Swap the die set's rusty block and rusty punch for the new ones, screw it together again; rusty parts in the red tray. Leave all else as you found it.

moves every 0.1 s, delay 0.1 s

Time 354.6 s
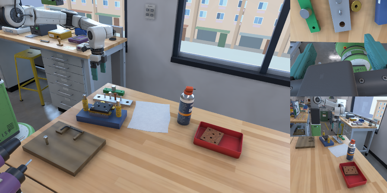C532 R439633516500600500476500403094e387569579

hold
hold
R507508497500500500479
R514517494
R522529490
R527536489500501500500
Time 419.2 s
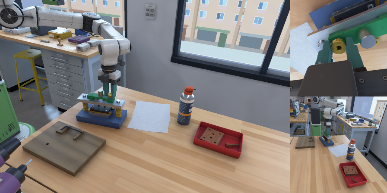C532 R462634463500600500414500552029e429565538

R500501500499562500500
R500501500499563500500e501494500
R500501500499563499500
R500501500500562499500e501496499
R500501500500558500510
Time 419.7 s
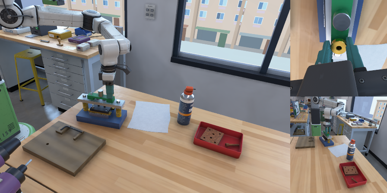C532 R462634464500600500510500600029e430562538

R500501500499537500507
R500501500499515500500e500497501
hold
hold
hold
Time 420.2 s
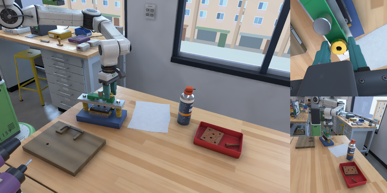C532 R462634463500600500552500585036e430560538

R500499500500495500500
R500500500500475500500
R500500500500453500500
R499500500501442500500e499504501
R499499500501439500500
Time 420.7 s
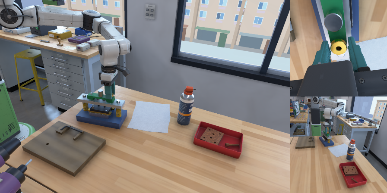C532 R463634464500600500520500598036e429562538

R500499500500439500500e499503501
R500500500500439500500
R500500500500439500500
R500500499500439500500e499506500
R500499500500439500500
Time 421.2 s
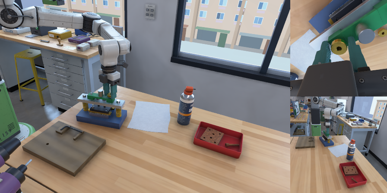C532 R463634463500600500416500554036e429565538

R499500500501439501500e499505500
R499500500501439501500
R500499500500439500500e499505500
R500499500500439500500
R500500500500439500500
